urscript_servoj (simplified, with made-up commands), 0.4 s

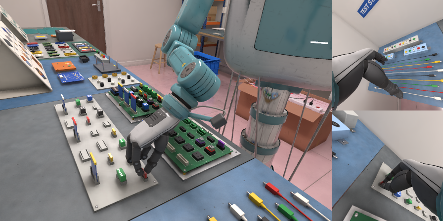R joints 19 18 -35 88 -18 -78 75, 493 -250 26, 9 -7 -99, 77 -63 11, 0, tips 15 39 124, 16 54 125, 7 43 71. L joints 71 32 -64 114 42 -98 67, 491 113 307, 0 0 -100, -100 0 0, 96, tips 15 12 123, 21 -106 124, 4 -106 125. Torso joints 427. Base. Camera 801 -82 356, -82 -33 -47, -40 91 5
right: servoj([0.3320, 0.3197, -0.6037, 1.5322, -0.3108, -1.3584, 1.3176])
right: rq_move(255)
right: set_thumb([0.015, 0.039, 0.124])
right: set_index([0.016, 0.054, 0.125])
right: set_middle([0.007, 0.043, 0.071])
left: servoj([1.2417, 0.5511, -1.1134, 1.9821, 0.7331, -1.7048, 1.1636])
left: rq_move(0)
left: set_thumb([0.015, 0.012, 0.123])
left: set_index([0.021, -0.106, 0.124])
left: set_middle([0.004, -0.106, 0.125])
set_torso([0.427])
set_base([0.000, 0.000, 0.0000])

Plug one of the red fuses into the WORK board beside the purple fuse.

right: servoj([0.3335, 0.3257, -0.5956, 1.5732, -0.3014, -1.3926, 1.2974])
right: set_thumb([0.017, 0.051, 0.120])
right: set_index([0.018, 0.044, 0.121])
right: set_middle([0.007, 0.043, 0.068])
set_base([0.000, 0.000, 0.0001])
